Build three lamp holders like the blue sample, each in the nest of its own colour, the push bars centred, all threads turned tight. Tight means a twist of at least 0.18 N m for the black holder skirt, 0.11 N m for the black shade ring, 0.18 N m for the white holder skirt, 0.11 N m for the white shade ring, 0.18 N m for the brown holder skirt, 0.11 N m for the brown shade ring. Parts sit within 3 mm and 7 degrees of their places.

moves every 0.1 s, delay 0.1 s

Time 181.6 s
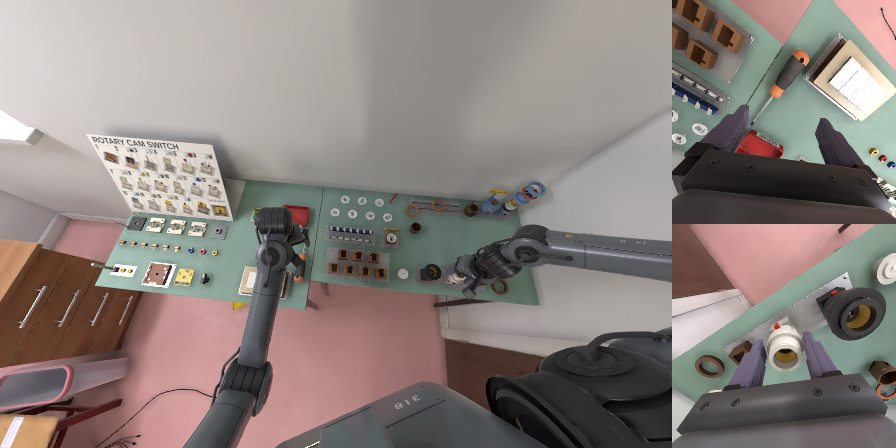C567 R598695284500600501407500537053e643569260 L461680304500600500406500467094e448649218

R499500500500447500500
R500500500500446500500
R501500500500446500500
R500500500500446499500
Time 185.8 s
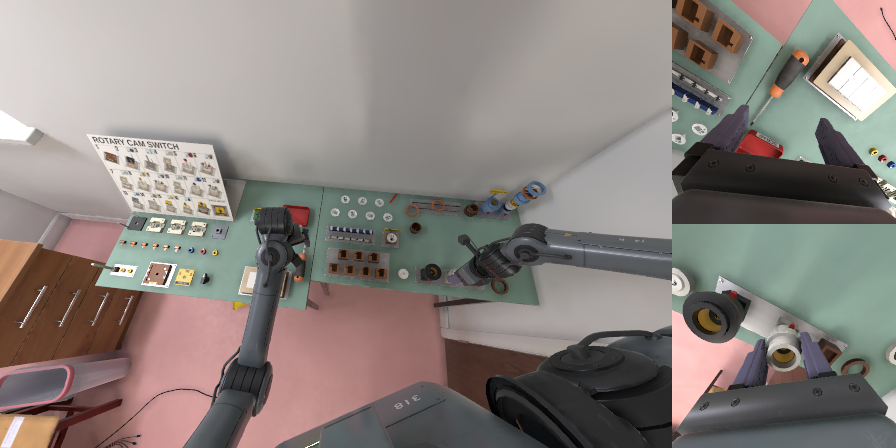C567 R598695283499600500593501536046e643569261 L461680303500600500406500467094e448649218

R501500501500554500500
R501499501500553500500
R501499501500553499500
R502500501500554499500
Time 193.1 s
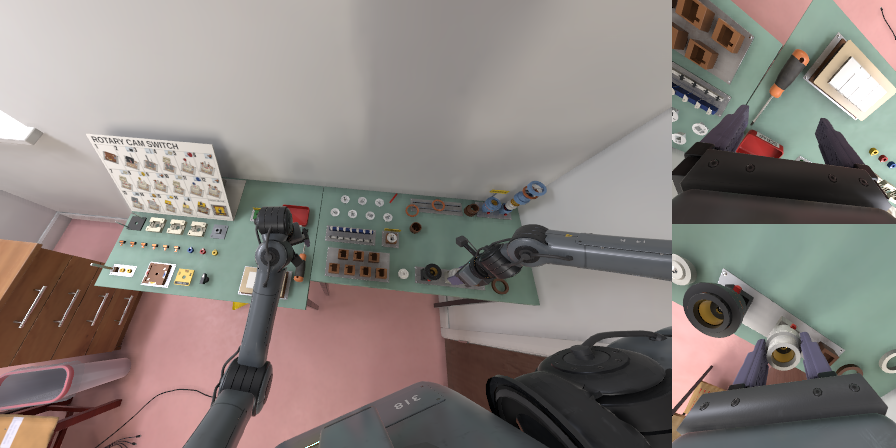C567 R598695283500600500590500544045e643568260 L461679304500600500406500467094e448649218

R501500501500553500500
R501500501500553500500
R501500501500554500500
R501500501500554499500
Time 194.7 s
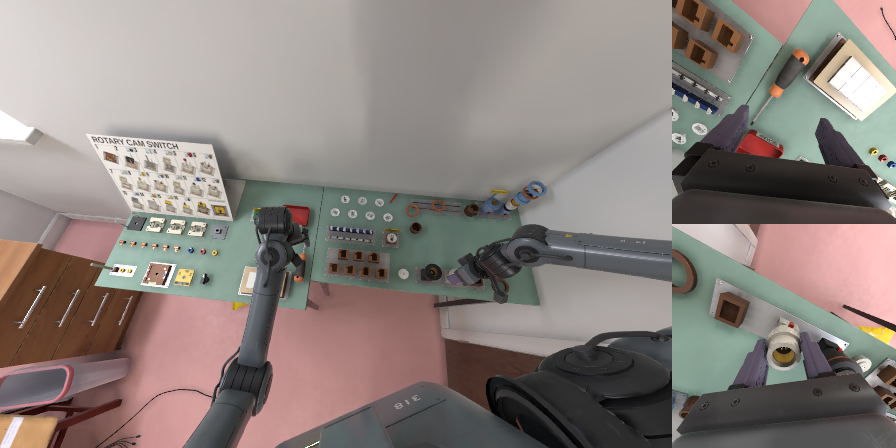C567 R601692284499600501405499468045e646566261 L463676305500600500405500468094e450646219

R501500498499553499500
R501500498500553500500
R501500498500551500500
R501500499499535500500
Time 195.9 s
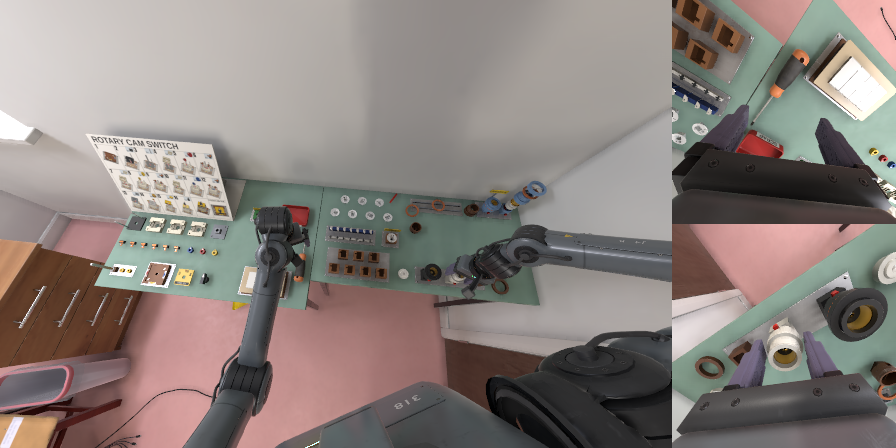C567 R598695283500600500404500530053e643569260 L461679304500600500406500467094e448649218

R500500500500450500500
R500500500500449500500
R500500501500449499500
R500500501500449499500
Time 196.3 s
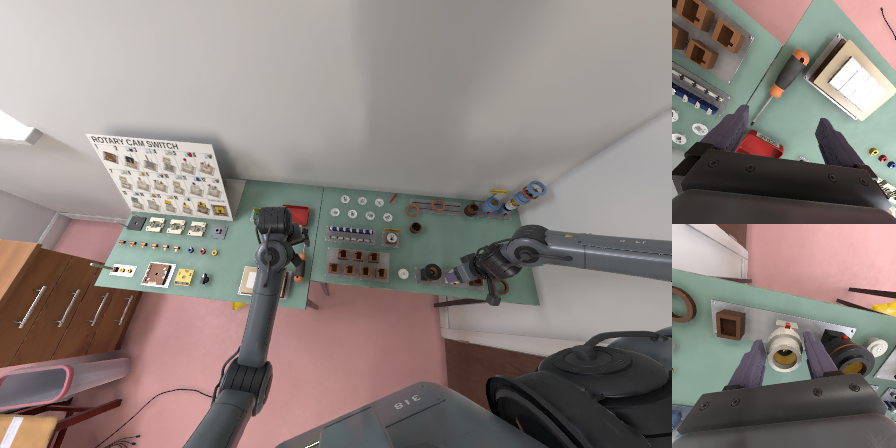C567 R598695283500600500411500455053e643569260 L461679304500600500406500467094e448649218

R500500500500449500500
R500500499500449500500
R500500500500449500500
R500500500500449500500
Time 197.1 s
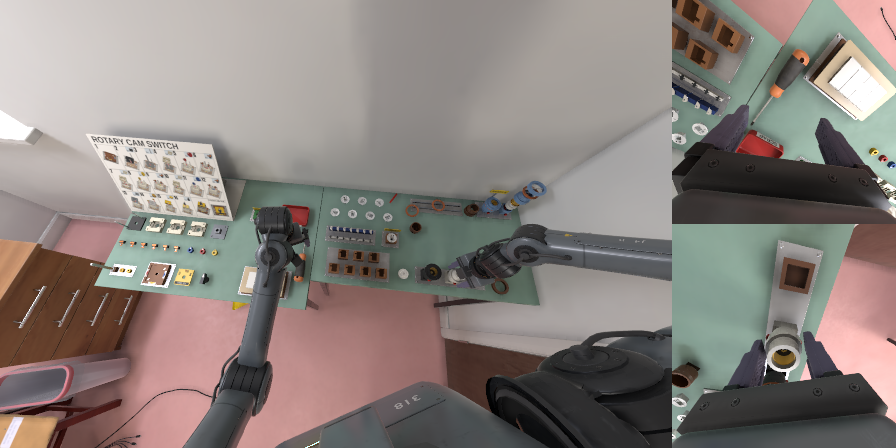C567 R598695283500600500535500406053e643569261 L461679304500600500406500467094e448649218

R500500500500484499500
R500500500500494500500
hold
hold
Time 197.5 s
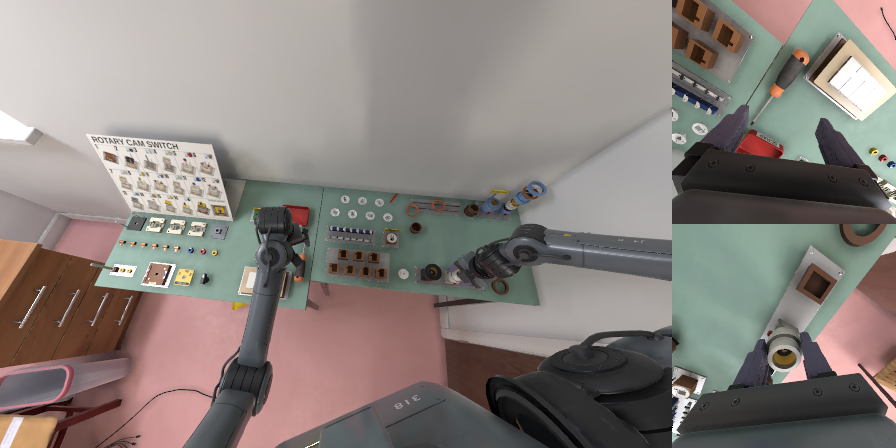C567 R601692284500600500555500417045e645566261 L463676305500600500405500468094e450646219

R500500499500500500500
hold
hold
R500500499500519500500
R500500499500539500500
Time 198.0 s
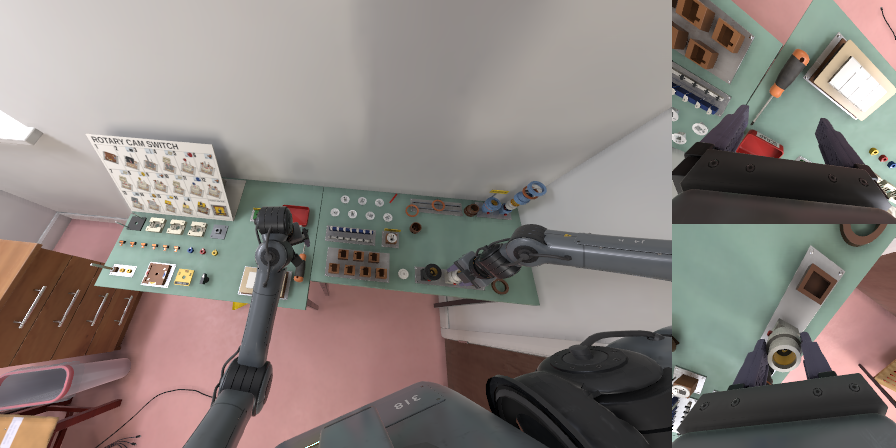C567 R601692284500600500552500415045e645566261 L463676305500600500405500468094e450646219

R500500500500545501500
R500500500500545501500
R500500500499546500500
R500500500499546500500
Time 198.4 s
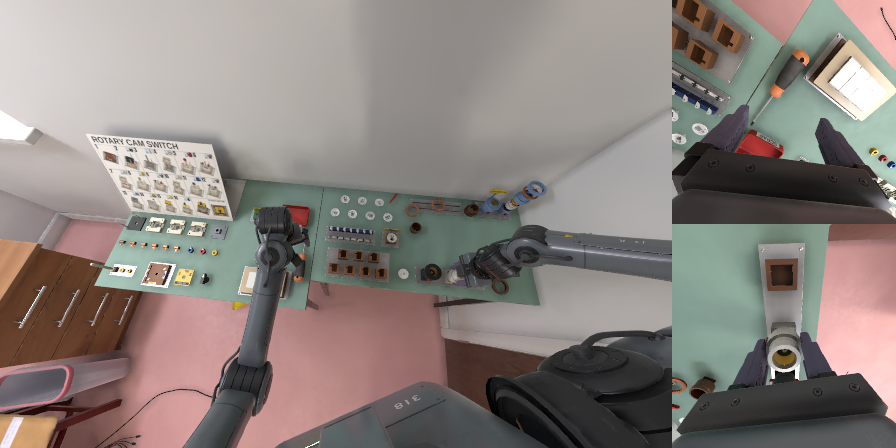C567 R601692284500600501487501401045e645566261 L463676305500600500405500468094e450646219

R500500500500545500500
R501500500501546500500
R501500500500546500500
R501500500500544500500
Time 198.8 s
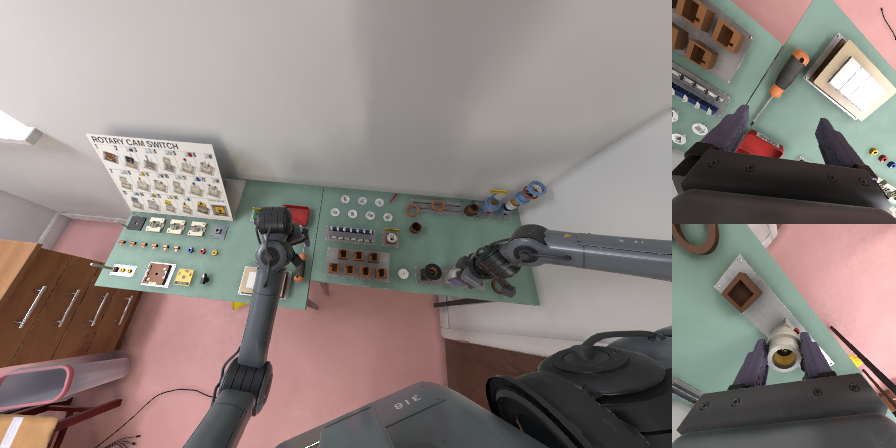C567 R598695283500600500426500432045e643569260 L461679303500600500406500467094e448649218

R501500500500536500500
R501500501500527500500
R501500501500524499500
R501500501500523499500
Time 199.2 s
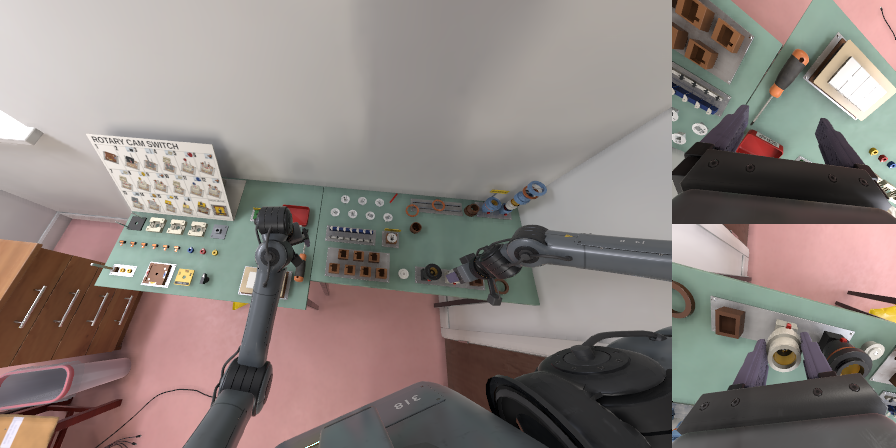C567 R598695283499600500403499476045e643569260 L461679303500600500406500467094e448649218

R501500500500523500500
R502500500500522500500
R502500500500515499500
hold
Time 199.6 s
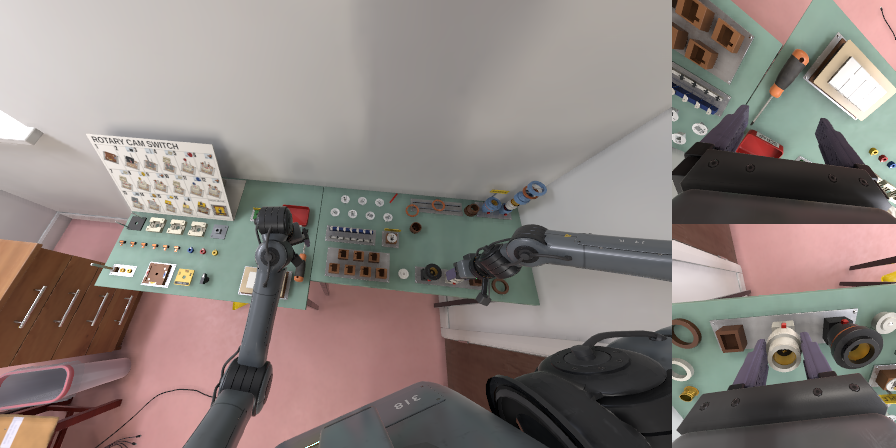C567 R598695283499600500400499506046e643569260 L461679304500600500406500467094e448649218

hold
R501500501500502500511
hold
hold
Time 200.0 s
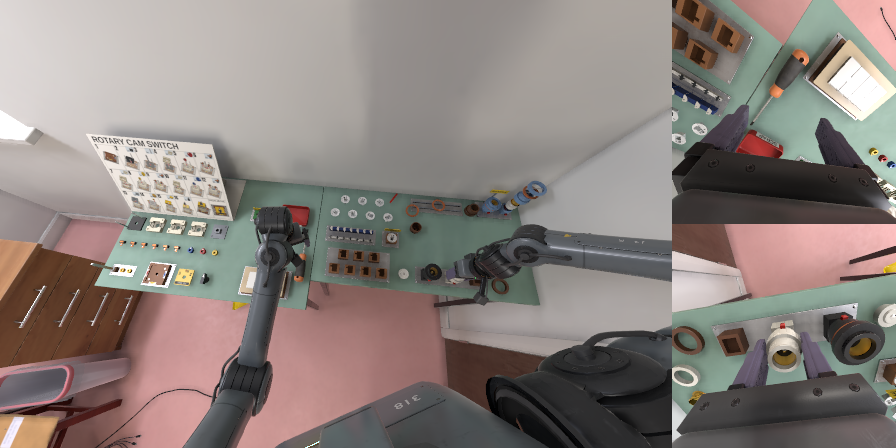C567 R598695283499600500400499509046e643569260 L461679303500600500406500467094e448649218

hold
hold
hold
hold
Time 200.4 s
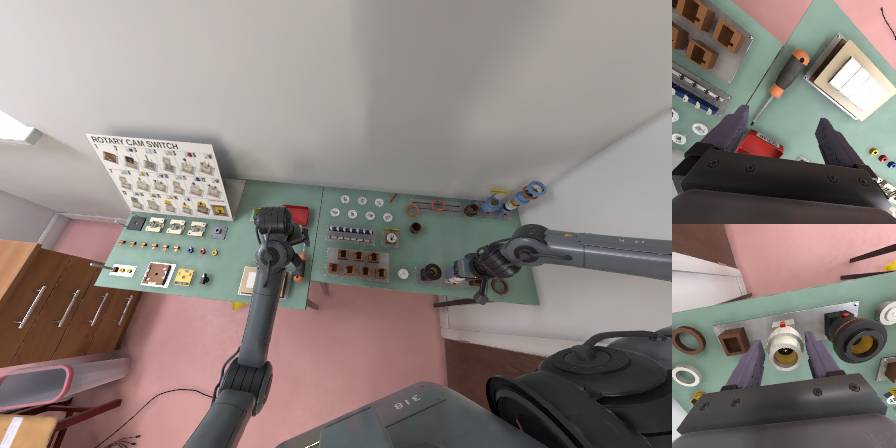C567 R601692284500600500401500511057e645566261 L463676305500600500405500468094e450646219

hold
hold
R500488500500500500508e501490497
R500475500e502482494
R499469504e501478494
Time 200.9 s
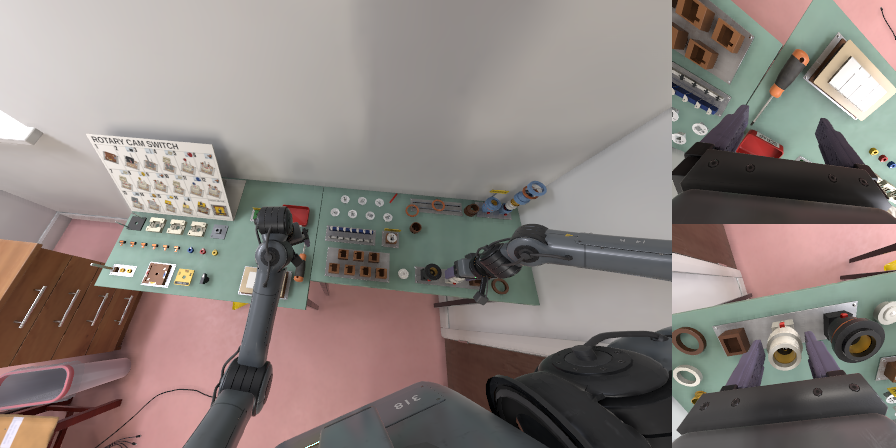C567 R598691283500600500401500510057e643565259 L461679304500600500406500467094e448649218

R497471508501502500500
R492483520502505499500
R487498533502507499500
R483508543503508500500
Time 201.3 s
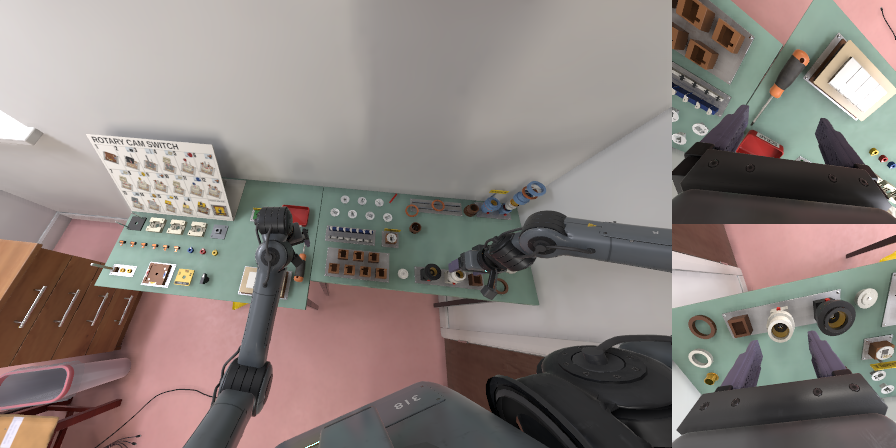C567 R596682290501600502401500515065e643566260 L461679303500600500406500467094e448649218

R481512549504509499500
R481513551504510499500
R480513551504510499500
R480513551504510498500
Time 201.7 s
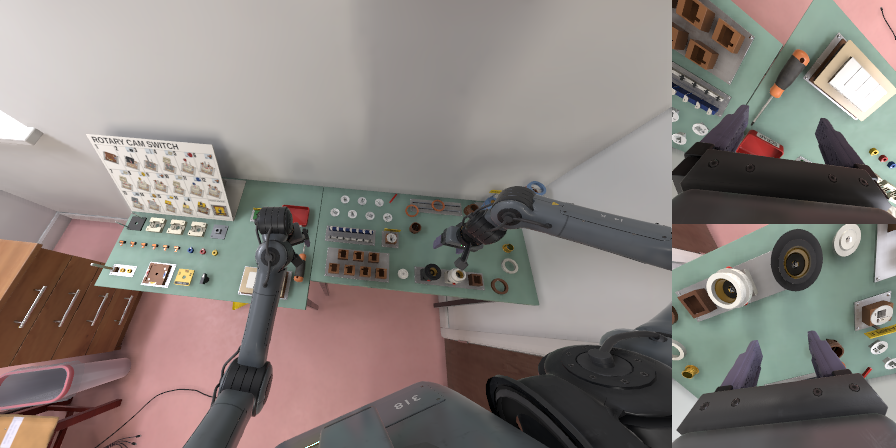C567 R588687311502600507404500529065e638587268 L461679304500600500406500467094e448649218

R480513552504510498500
R480513551504511498500
R481512550504510498500e465528526
R483511547504509498500e466520525
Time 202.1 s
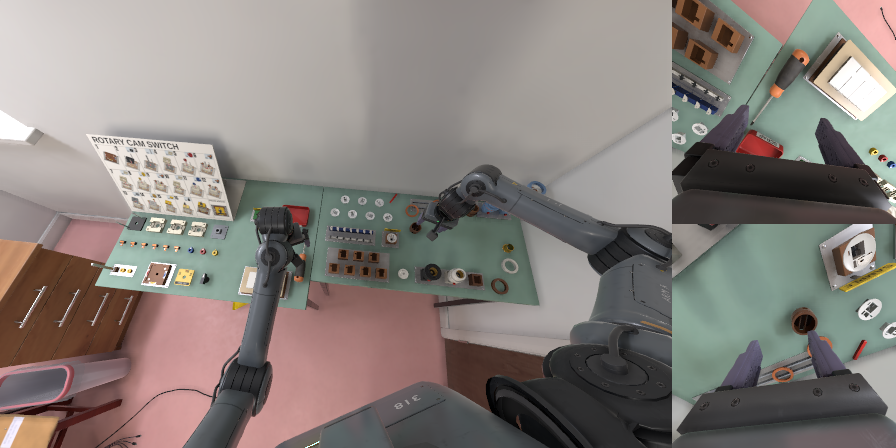C567 R580692331506599511409500542065e627602276 L461679304500600500406500467094e448649218

R486511541504508498500
R490512528503506498500
R495513516502503499500
R499508507
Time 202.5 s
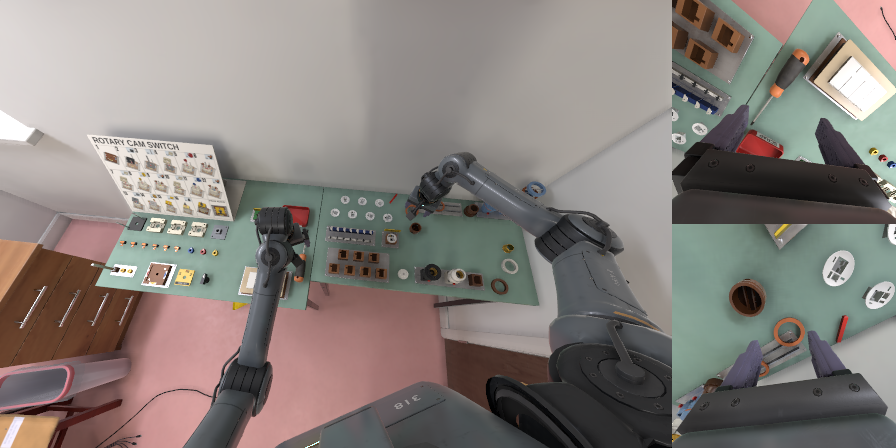C567 R576695350510598515416500554065e615608286 L463677305500600500405500468094e450646219

R500503502
hold
hold
hold
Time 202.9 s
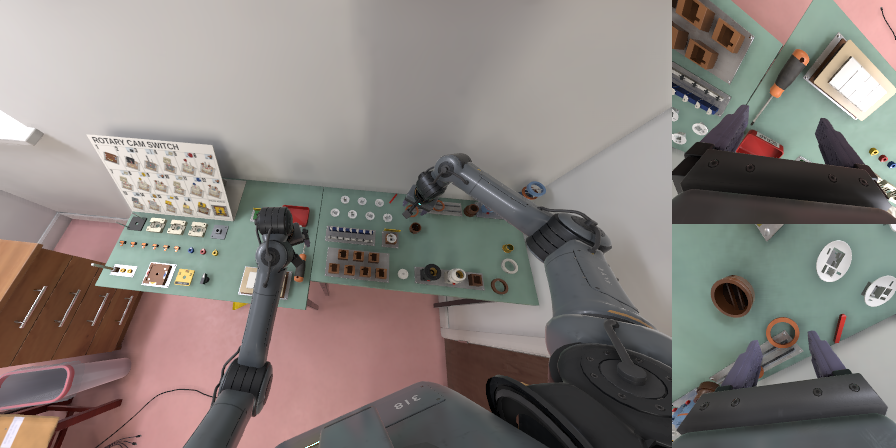C567 R576697351510598516416500554065e614608286 L463677305500600500405500468094e450646219

R501507500501501499500
R501514500
R500517499501500500500
R500514500
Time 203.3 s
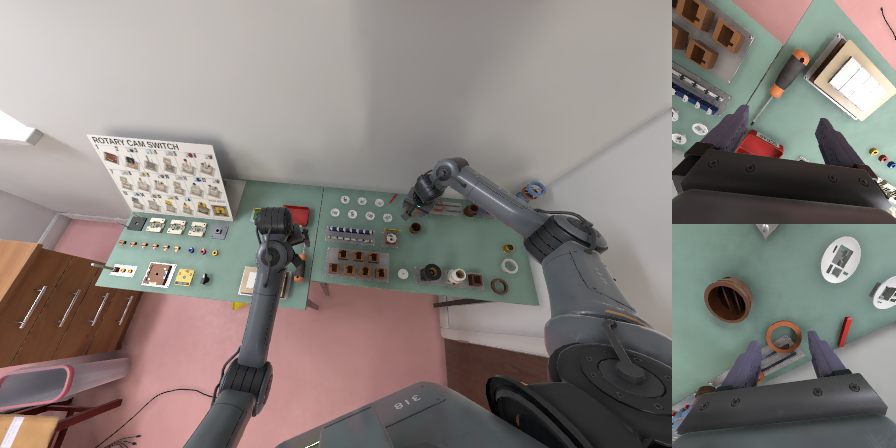C567 R576702351511598517416500554065e614610286 L463677305500600500405500468094e450646219

R500508500
hold
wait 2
R500500500500500500479
hold
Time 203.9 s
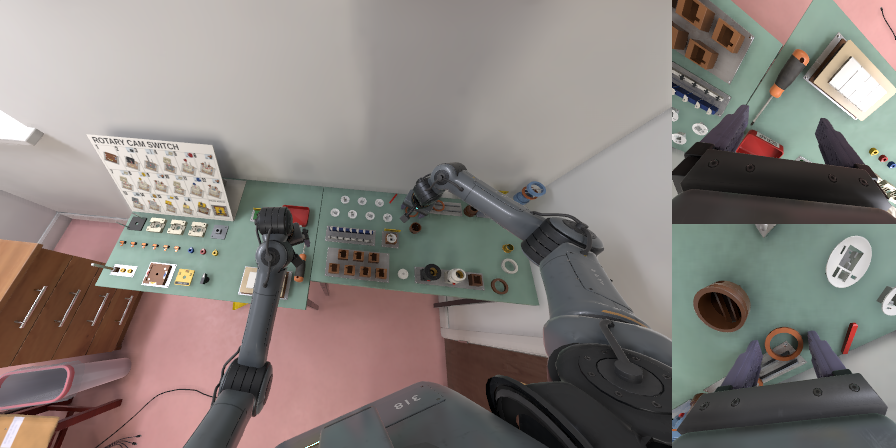C567 R573707350511598517416500554065e611613285 L461680304500600500406500467094e448649218

hold
hold
hold
hold
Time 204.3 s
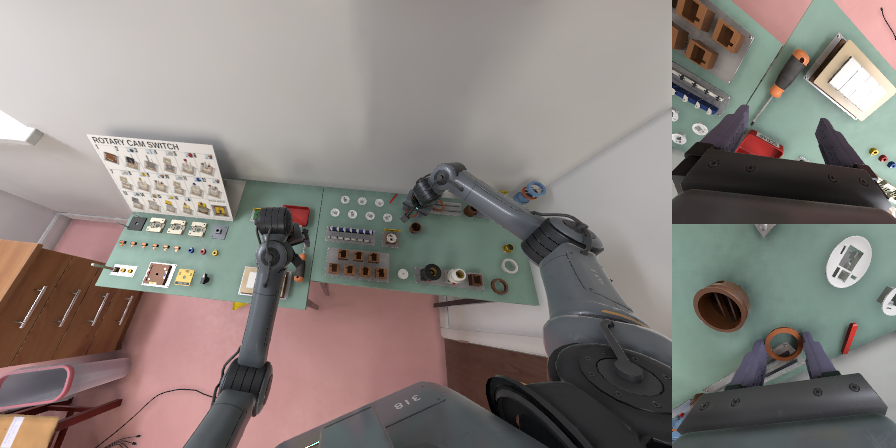C567 R573707350511598517416500554050e611613285 L461680304500600500406500467094e448649218

hold
R500500500500500500490
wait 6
R500489500
R501477499
R503472495500495500500
R505473488500488500500
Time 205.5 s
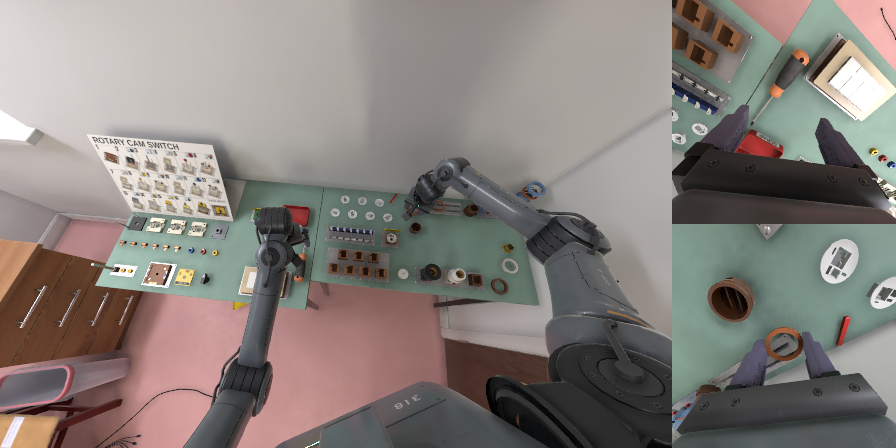C567 R574699349510598518414500551050e614610284 L461680304500600500406500467094e448649218

R509480476500478500500
R513487466500469500500
R516490458500461500500
R518489453499457500500
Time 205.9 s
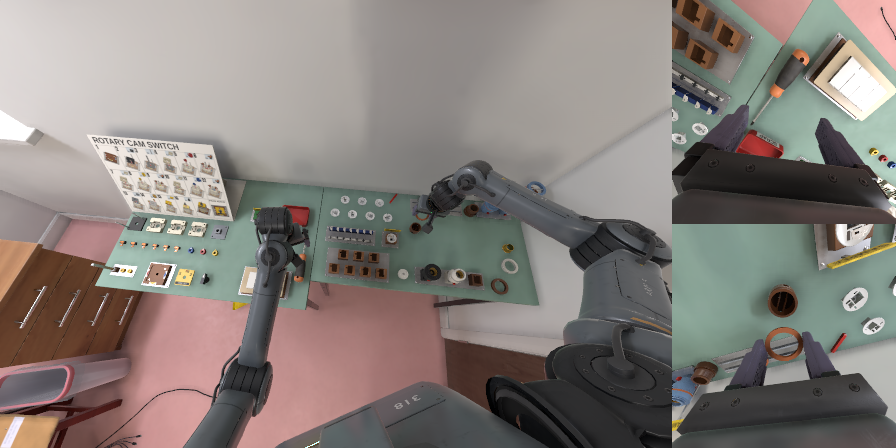C567 R582689336502598521400500509050e632596275 L463677305500600500405500468094e450646219

R519488451499455500500
R518489450500455500500
R518489450500455501500
R519489450499455501500
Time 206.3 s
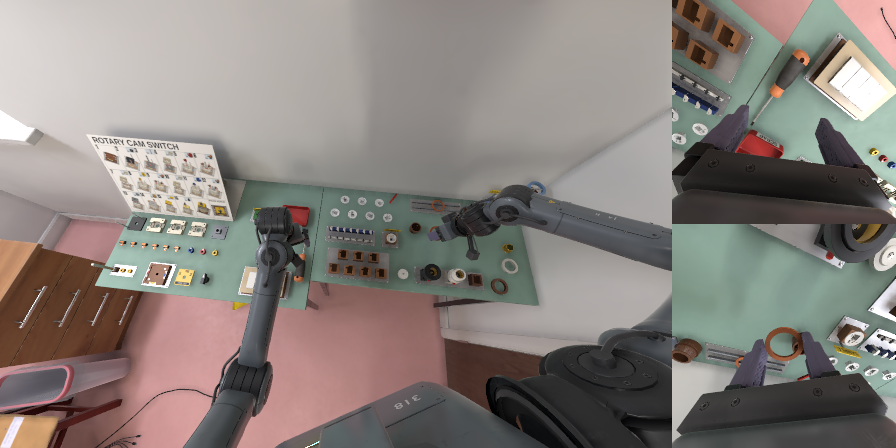C567 R590684314489598517417500444050e644572263 L463677305500600500405500468094e450646219

R520488450500455500500
R520488450500455500500e502453484
R518490454500459501500e499464486
R515494461500465501500
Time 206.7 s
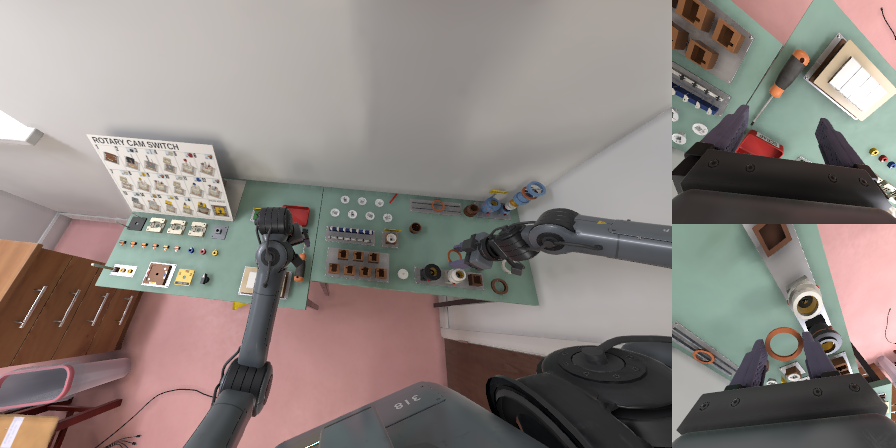C567 R598679293480598507469500405050e646551256 L463677305500600500405500468094e450647219

R511504472500475500500
R506513484500485500500
R503511493
hold
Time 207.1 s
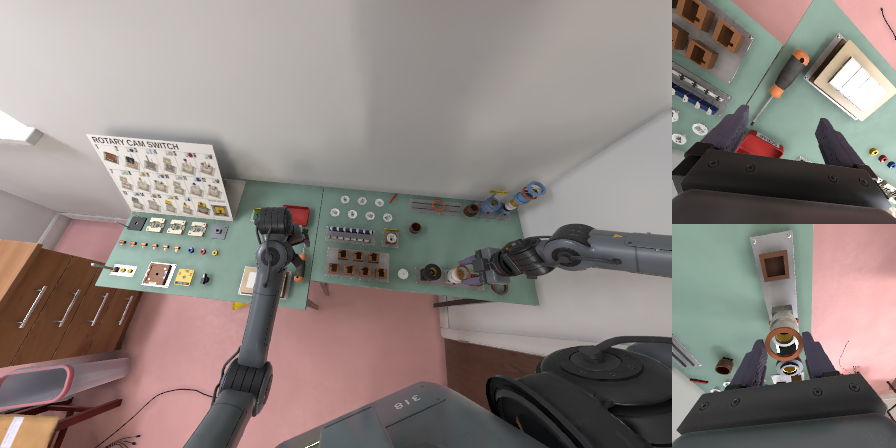C567 R598684283479598501495500400050e643552255 L461680303500600500406500467094e448649218

R501500500500500499500
hold
hold
hold
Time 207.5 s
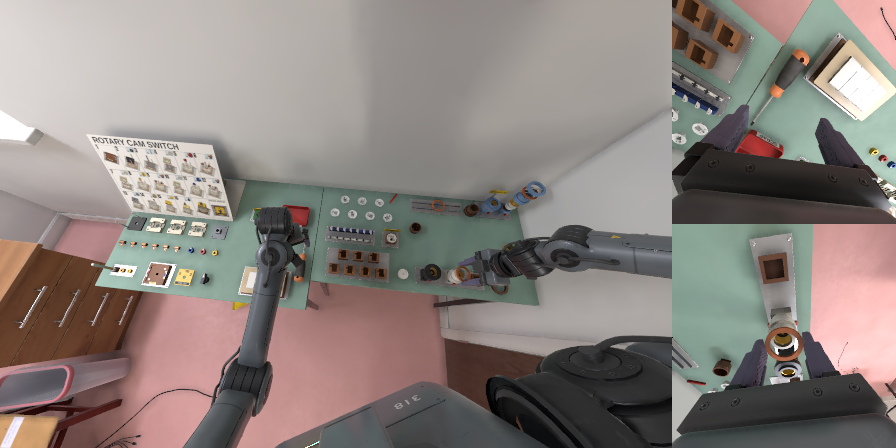C567 R601682284480598501494500400050e645550256 L463677305500600500405500468094e450646219

hold
hold
hold
R500500501
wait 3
R500503501
R500506502500500501500
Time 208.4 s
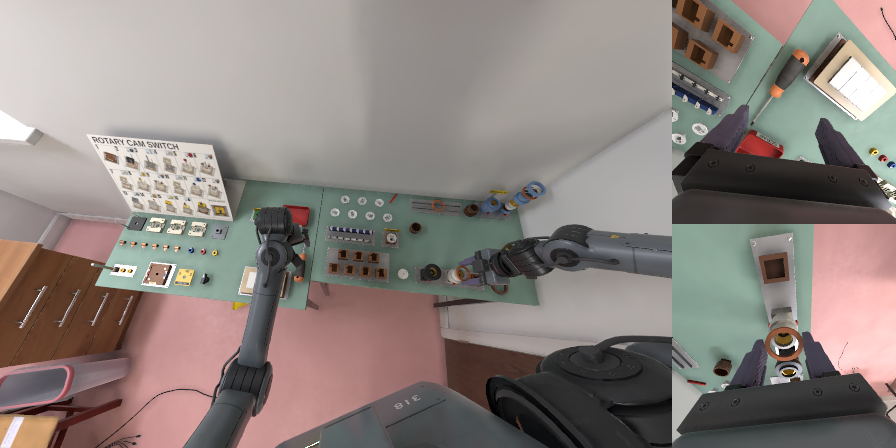C567 R599684283480598501495500400050e643553255 L461680304500600500406500467094e448649218

R500506501
R500504500
R498503500
R497502500
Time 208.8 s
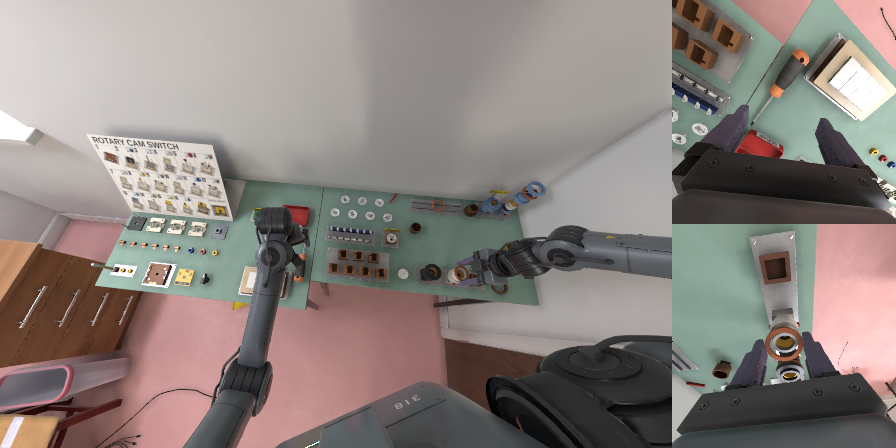C567 R599687284479598501495500400050e643555256 L461680304500600500406500467094e448649218

R497501500
R499501500500500499500
R499502500500500496500
R499503500500500493500
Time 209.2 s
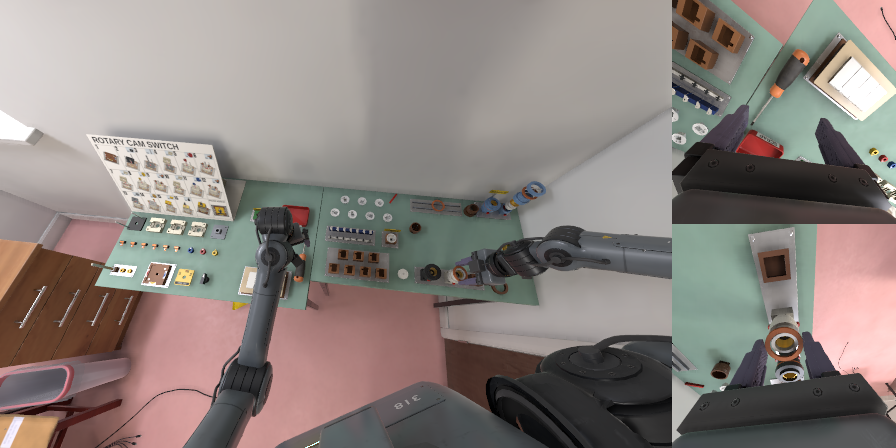C567 R601684285481598501494500400050e646554257 L463677305500600500405500468094e450646219

R498503500500500491500
R499503500499500491500
R500504500499500491500
R500505500500500491500
